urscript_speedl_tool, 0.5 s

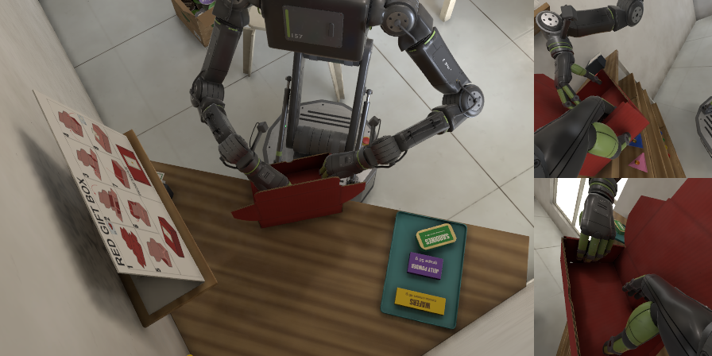R -96 1406 586, 7 100 3, 81 -4 -58, 91, tips 15 -7 124, 21 100 126, 4 98 126, -13 99 122, -28 99 105. L 67 1439 645, -14 99 0, 99 14 -3, 4, tips 16 -42 122, 21 -61 125, 4 -59 124, -12 -58 120, -27 -58 109. Base. Camera 2315, -9 91 40, 100 9 0

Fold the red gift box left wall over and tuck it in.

speedl(in_tool([-0.014, -0.005, -0.056, -0.22, 0.27, 0.57]), a=5) # right
rq_move(0) # right
set_thumb([0.000, -0.006, -0.001]) # right
set_index([0.000, 0.006, -0.001]) # right
set_middle([0.000, 0.010, 0.000]) # right
set_ring([0.000, 0.010, 0.000]) # right
set_little([-0.001, 0.007, -0.004]) # right
speedl(in_tool([-0.063, 0.000, 0.000, 0.01, 0.03, 0.20]), a=5) # left
rq_move(255) # left
set_thumb([0.000, 0.000, 0.000]) # left
set_index([0.001, -0.002, 0.001]) # left
set_middle([0.000, 0.000, 0.000]) # left
set_ring([0.000, 0.000, 0.000]) # left
set_little([0.000, 0.000, 0.000]) # left
set_base([0.000, 0.000, 0.000])
